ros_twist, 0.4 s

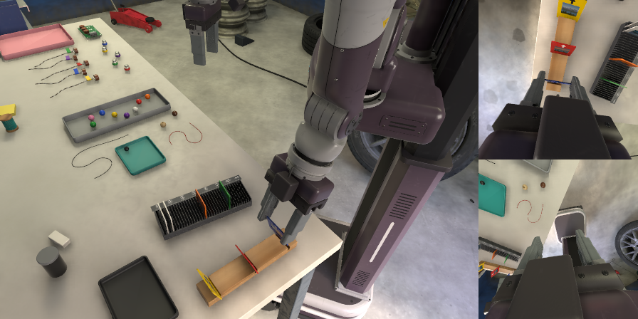R 406 65 190, -1 2 -100, -1 -100 -2, 66. L 124 421 84, 20 26 -94, 83 -55 2, 50. Camera 85 764 559, 23 -69 -69, -94 -33 2

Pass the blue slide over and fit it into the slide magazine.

right_twist: {linear: {x: -0.042, y: 0.084, z: 0.031}, angular: {x: 0.26, y: 0.16, z: -0.10}}
right_gripper: {position: 0.066}
left_twist: {linear: {x: 0.033, y: 0.011, z: 0.097}, angular: {x: 0.01, y: -1.01, z: 0.34}}
left_gripper: {position: 0.044}
